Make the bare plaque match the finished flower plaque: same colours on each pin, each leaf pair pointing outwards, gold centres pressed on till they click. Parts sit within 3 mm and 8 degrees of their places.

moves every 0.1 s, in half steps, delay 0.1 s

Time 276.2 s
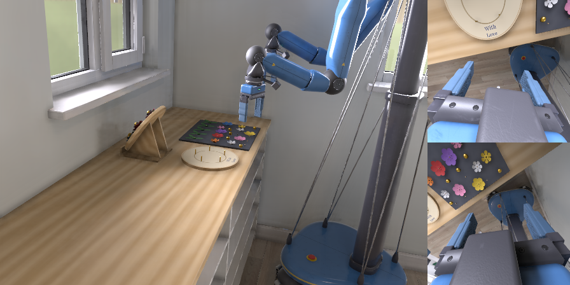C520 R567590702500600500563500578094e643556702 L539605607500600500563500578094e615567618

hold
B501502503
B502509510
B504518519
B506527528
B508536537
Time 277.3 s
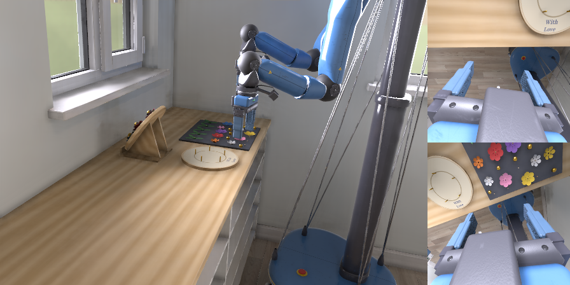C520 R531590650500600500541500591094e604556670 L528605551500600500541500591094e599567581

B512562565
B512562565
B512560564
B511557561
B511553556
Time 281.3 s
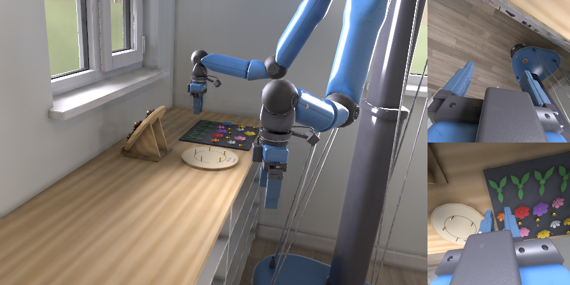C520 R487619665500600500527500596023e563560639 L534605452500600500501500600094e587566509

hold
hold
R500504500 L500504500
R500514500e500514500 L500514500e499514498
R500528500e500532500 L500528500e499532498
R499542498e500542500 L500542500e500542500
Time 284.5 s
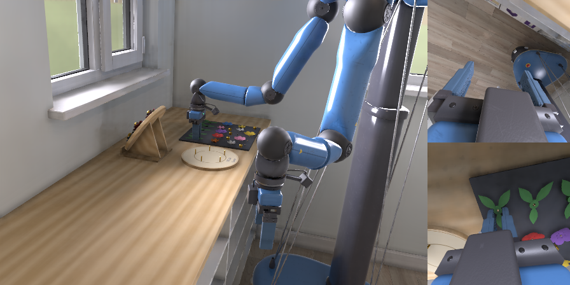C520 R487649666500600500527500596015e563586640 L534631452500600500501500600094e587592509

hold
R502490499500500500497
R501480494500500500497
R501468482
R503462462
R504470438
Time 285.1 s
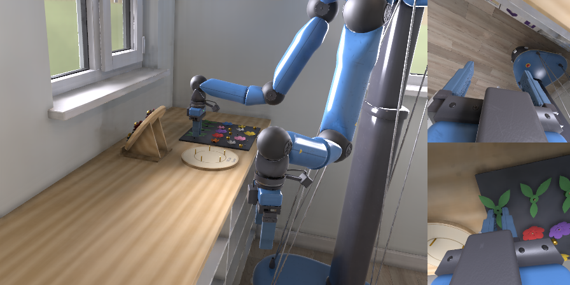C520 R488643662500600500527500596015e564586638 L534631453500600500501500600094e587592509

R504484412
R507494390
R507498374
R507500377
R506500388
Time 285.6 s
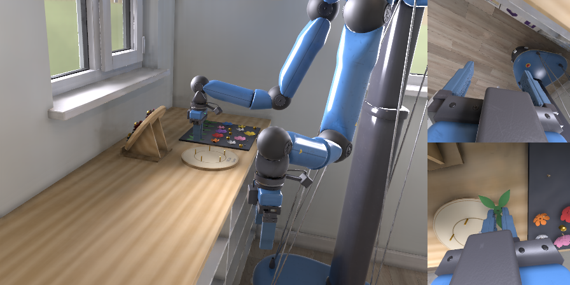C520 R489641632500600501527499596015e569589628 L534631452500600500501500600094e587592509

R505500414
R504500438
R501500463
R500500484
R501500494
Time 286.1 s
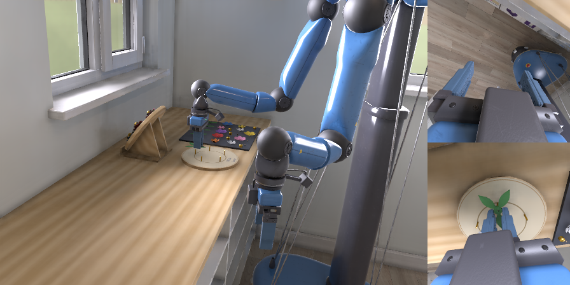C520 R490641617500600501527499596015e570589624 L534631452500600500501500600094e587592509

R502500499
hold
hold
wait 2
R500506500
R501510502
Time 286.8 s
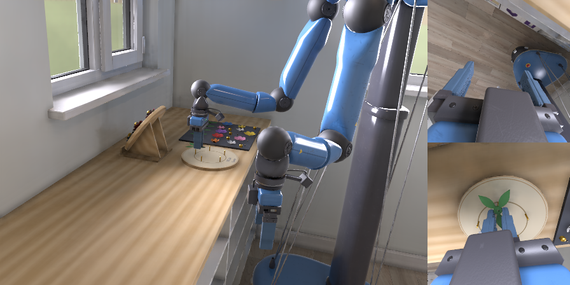C520 R491641617500600500527500596015e570589624 L534631452500600500501500600094e587592509

R501512502
R498514501
R500518500
R500520500
R500518500
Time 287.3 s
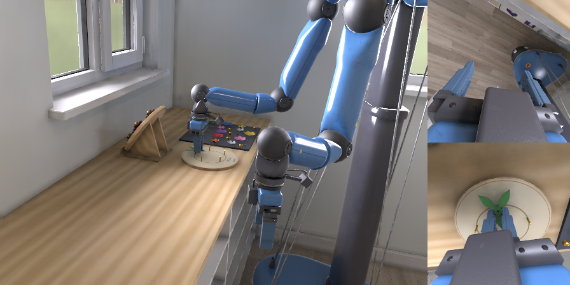C520 R491646617500600500527500596015e570589625 L534631452500600500501500600094e587592509

R500516500498500501506
hold
R500502500
hold
hold
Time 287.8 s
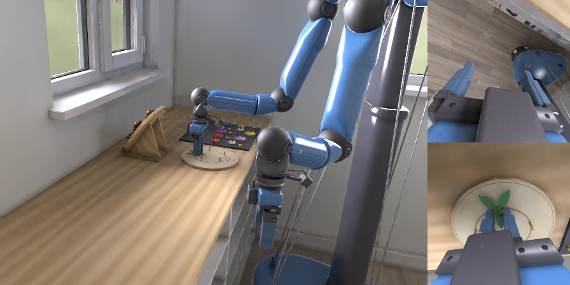C520 R491648617500600500527500596021e570589625 L534631452500600500501500600094e587592509

hold
R500490500
R500480500
R501470502
R501468504500500500503
R500478516
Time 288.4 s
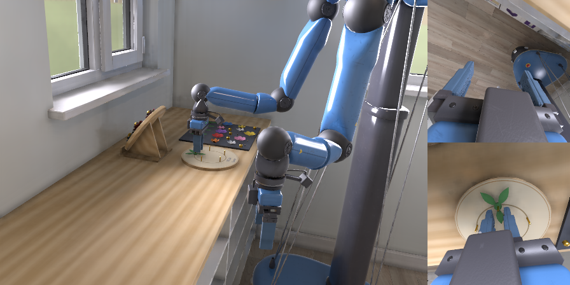C520 R491642617500600500527500596021e570589625 L534631452500600500501500600094e587592509

R501490533
R502496554
R503500577
R502500596
R503500610
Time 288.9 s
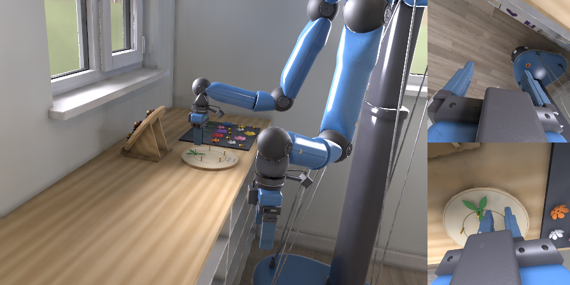C520 R491641634500600499527501596024e571589629 L534631452500600500501500600094e587592509

R504500617
R504500617
R503500616
R501498614502502499500
R503498603
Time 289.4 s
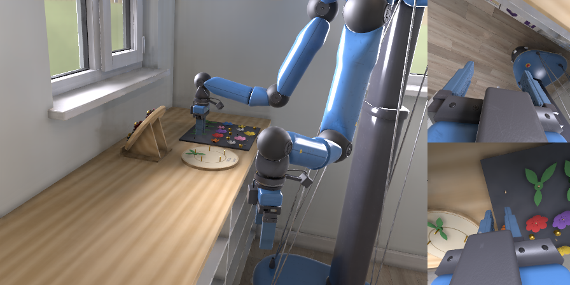C520 R491641666500600499527501596024e566587639 L534631452500600500501500600094e587592509

R503500584
R503506562
R502510542
R501514520
R499516506
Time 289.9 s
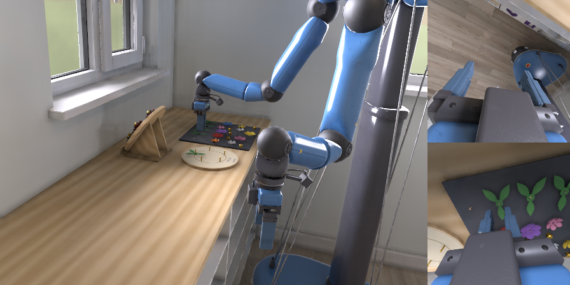C520 R492643681500600499528501596024e563585645 L534631452500600500501500600094e587592509

hold
R500502500
hold
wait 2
R500512500
R500524500500498500500
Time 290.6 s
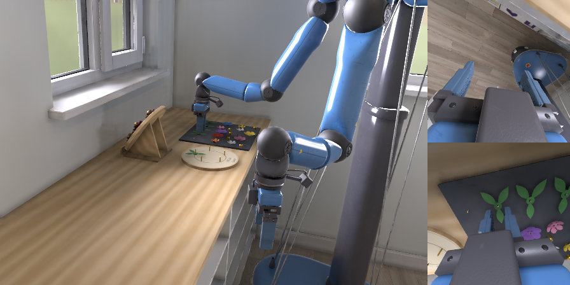C520 R492646682500600500528500596024e563585645 L534631452500600500501500600094e587592509

R500522500
R500514500
hold
hold
R500498500501500502488
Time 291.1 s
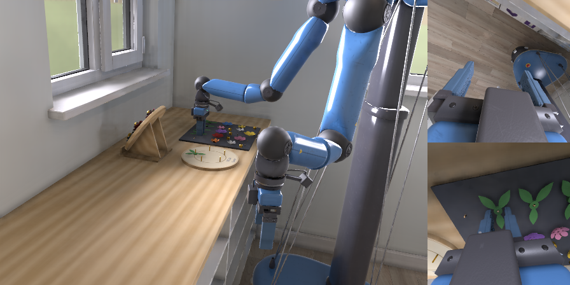C520 R492649682500600500527500596024e563584645 L534631452500600500501500600094e587592509

hold
hold
hold
hold
hold
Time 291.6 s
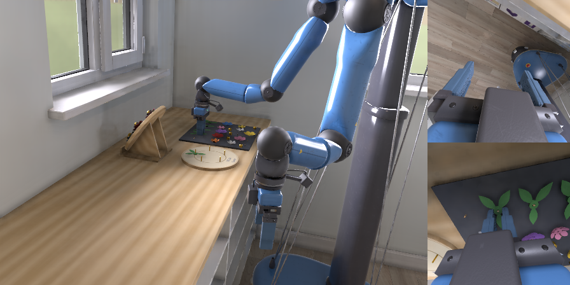C520 R492649682500600500527500596015e563585645 L534631452500600500501500600094e587592509

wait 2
R502490499
R502480496500498500500
R501468482500492500500
R501460463500484500500
R503470436500472500500
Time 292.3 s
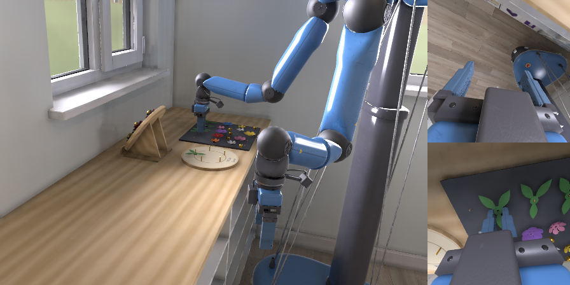C520 R492643677500600500521500598015e565586643 L534631453500600500501500600094e587592509

R504484412499460498500
R504494389499448498500
R506498373500442500500
R508500366500440500500
R507500364500438500500
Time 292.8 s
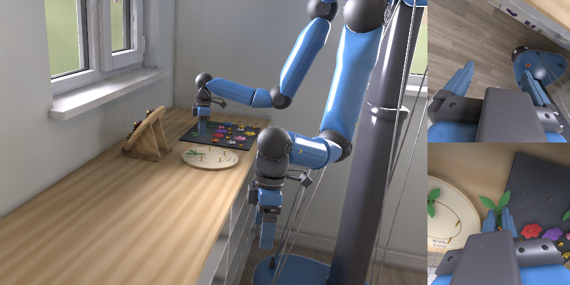C520 R494641647500600501473499596015e572590632 L534631452500600500501500600094e587592509

R505502365499438498500
R505502365499438498500
R504500374497444500500
R506500388498450501500
R503500411498460501500
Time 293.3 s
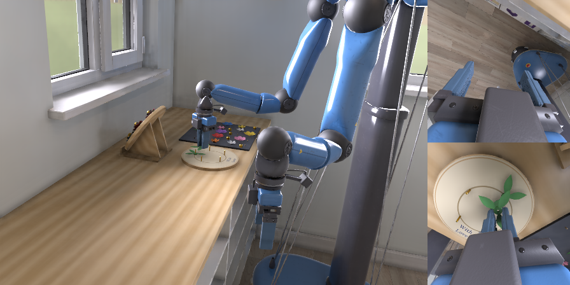C520 R495641612500600501426499568015e574590624 L533632452500600500501500600094e587592509

R500500436497470500500
R500500464499482498500
R500500484500492500500
hold
hold
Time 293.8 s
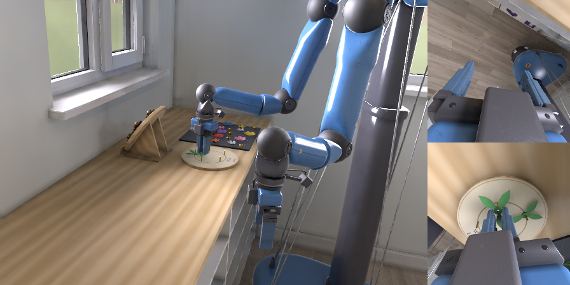C520 R496641602500600500417500555015e573590621 L534631452500600500501500600094e587592509

R500498500
hold
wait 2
R500506500
R501510502
R503512500
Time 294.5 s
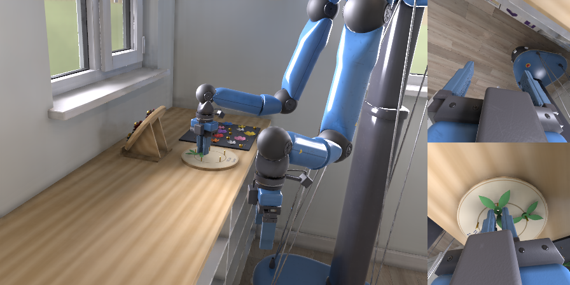C520 R496642602500600500417500556015e573590621 L534631452500600500501500600094e587592509

R500514500
R500518500
R500520500
R500520500
R500516500500500500506
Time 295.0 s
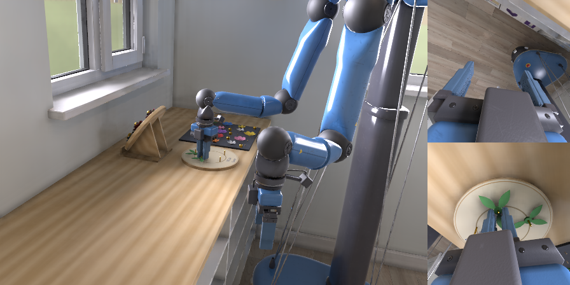C520 R496647602500600500417500556015e573590621 L534631452500600500501500600094e587592509

hold
R500502500
hold
hold
hold
R500490500
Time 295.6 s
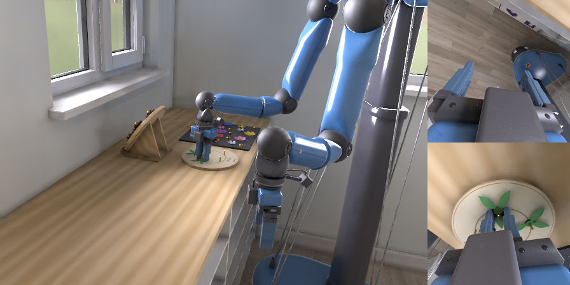C520 R496648602500600500417500556021e573590621 L534631452500600500501500600094e587592509

R500480500
R500470500
R501466504500502500503
R501478517500506500500
R501492533500512500500
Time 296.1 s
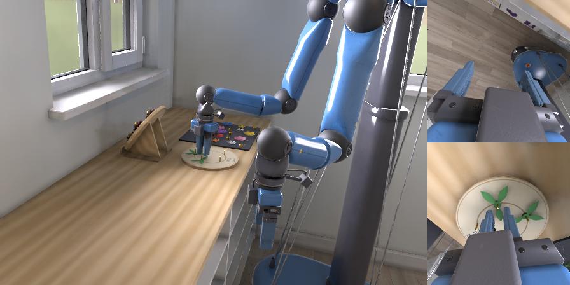C520 R496641604500600500418500557021e573590622 L534632452500600500501500600094e587592509

R502498557499522498500
R501498581500530500500
R501500601500538500500
R501500614500544500500
R502500621500546500500
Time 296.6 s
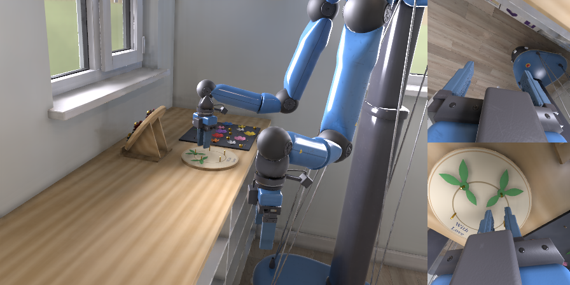C520 R496641627500600499439501579024e575591627 L534631452500600500501500600094e587592509

R500500622500546500500
R500500622503546500500
R502500624503548500500
R502498624502548499500
R502498624502546499500
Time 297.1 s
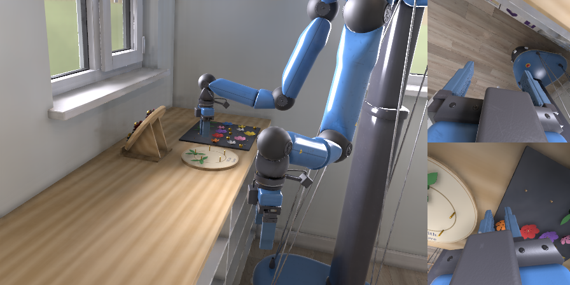C520 R496641661500600499480501598024e572589636 L534631452500600500501500600094e587592509

R500500622503546500500
R501500620501546502500
R501498607500540500500
R500500590502534499500
R500504564503524500500
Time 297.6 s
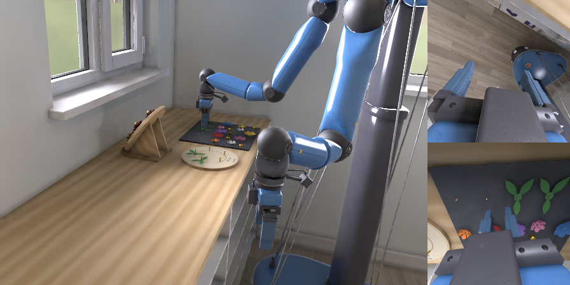C520 R496641691500600499519501598024e564584649 L534631452500600500501500600094e587592509

R501510543503516500500
R500514523
R501516507500504500500
hold
hold
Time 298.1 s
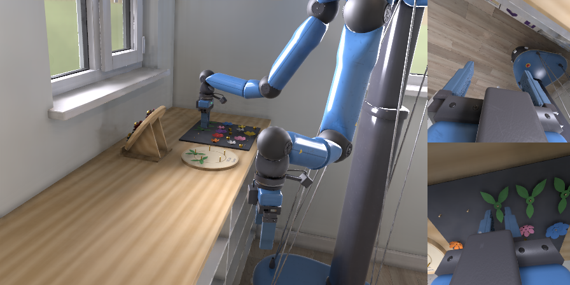C520 R496645697500600500527500596024e562583652 L534631452500600500501500600094e587592509

R500500500
hold
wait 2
R500512500
R500522500
R500520500
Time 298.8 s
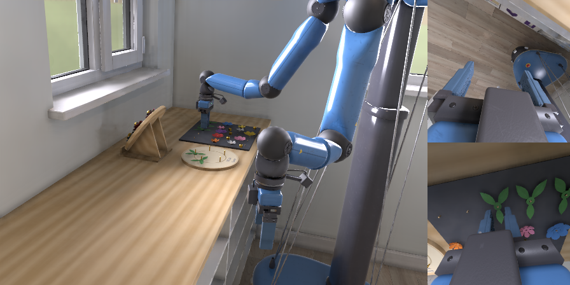C520 R496647697500600500527500596024e562582652 L534631452500600500501500600094e587592509

R500514500
hold
hold
R500500500500498500488
hold
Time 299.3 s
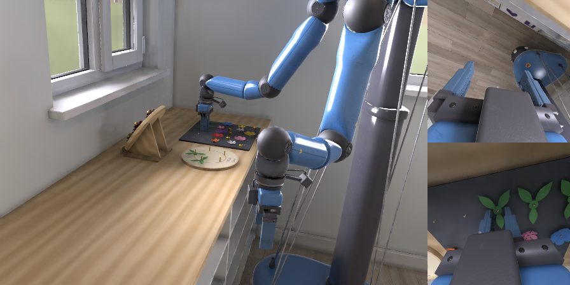C520 R496649697500600500527500596024e562582652 L534631452500600500501500600094e587592509

hold
hold
hold
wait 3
R502490499
R502478496500498500500
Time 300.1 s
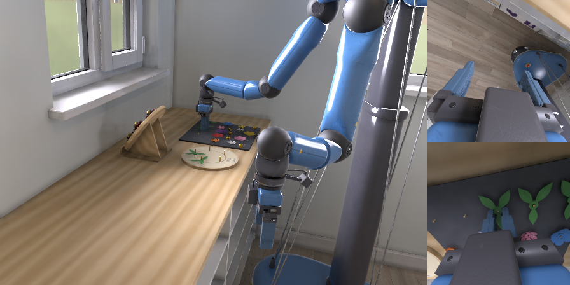C520 R496649697500600500526500596015e562582652 L534631452500600500501500600094e587592509

R502466486500490500500
R503462472500478500500
R507472451500464500500
R510486433500450500500
R512494416500436500500
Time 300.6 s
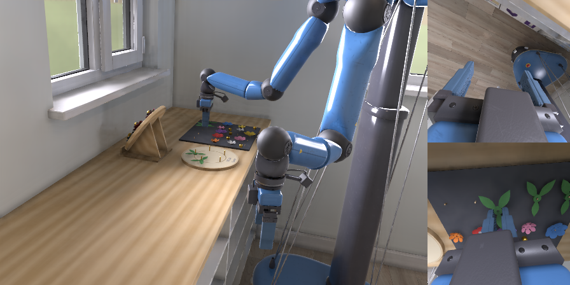C520 R498641689500600500505500600015e567586646 L534631452500600500501500600094e587592509

R515498404500426500500
R516500398499422498500
R516500398499422498500
R516500398499422498500
R516502398500422500500
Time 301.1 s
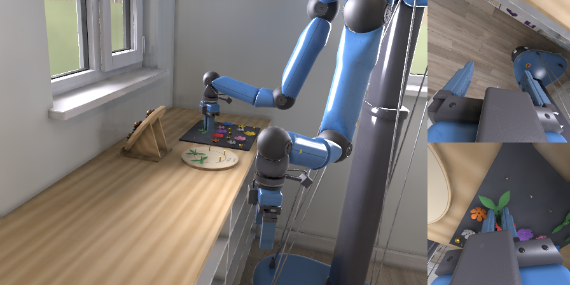C520 R502641662500600501439500579015e577591634 L534631452500600500501500600094e587592509

R516500398498422501500
R516500398497422500500
R516500398499422498500
R516500398499420498500
R516500398497422500500
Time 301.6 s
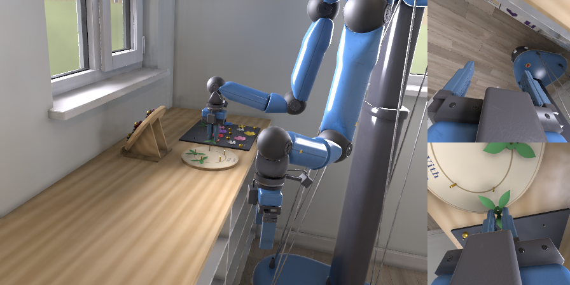C520 R506641634500600501401500515015e586593628 L534631452500600500501500600094e587592509

R514500399498422501500
R514500405498428501500
R511500414499436498500
R509500434499450498500
R505500452498462501500
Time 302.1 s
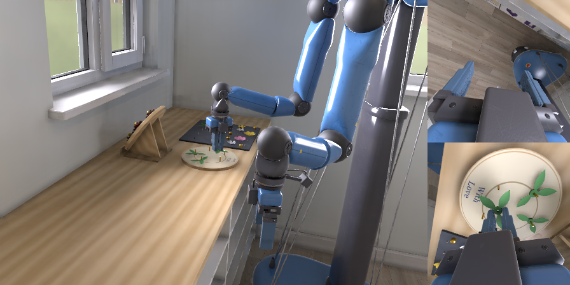C520 R510641608500600501413501450015e587593625 L534631452500600500501500600094e587592509

R503500472498478501500
R501500489500492500500
R499500496499498498500
hold
hold
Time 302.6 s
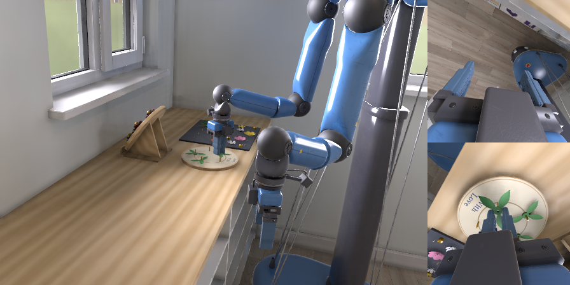C520 R511641603500600500422500438015e587593624 L534631452500600500501500600094e587592509

hold
hold
R501504502
R501510502501498502500
R500514500
R500514500
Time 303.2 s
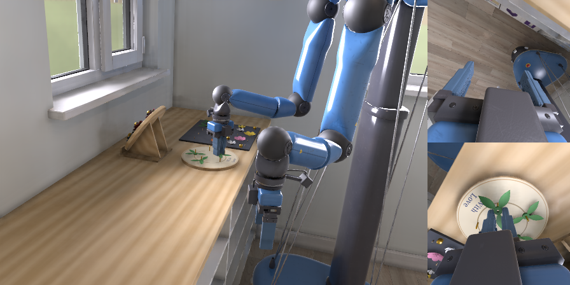C520 R511643603500600500422500437015e588593624 L534631452500600500501500600094e587592509

R500516500
R500520500
R500520500
R500516500500500500510
R500508500500500500506
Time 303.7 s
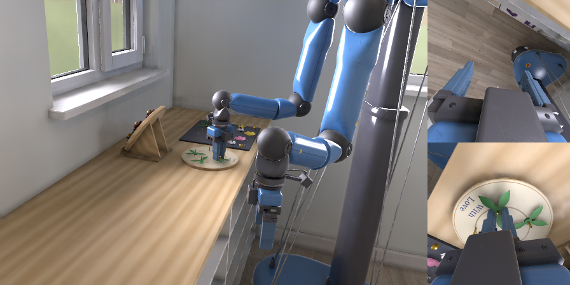C520 R511648603500600500422500437015e588593625 L534631452500600500501500600094e587592509

R500502500
hold
hold
hold
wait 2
R500490500
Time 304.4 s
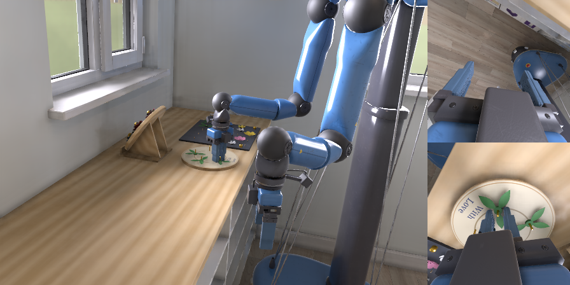C520 R511648603500600500422500437021e588593625 L534631452500600500501500600094e587592509

R500480500
R500470500
R501466504500502500500
R498476517500512500500
R496490534500524500500
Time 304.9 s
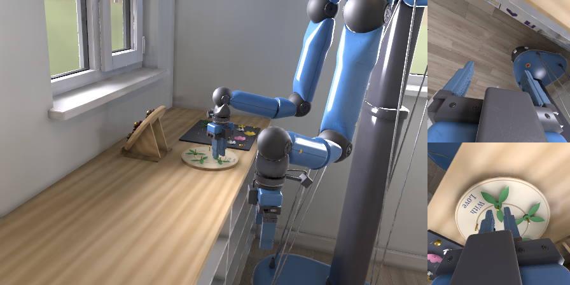C520 R511642604500600500421500439021e588593625 L534631452500600500501500600094e587592509

R496496559500538500500
R495500581500552500500
R491500601500566500500
R490500616500576500500
R490500623500582500500
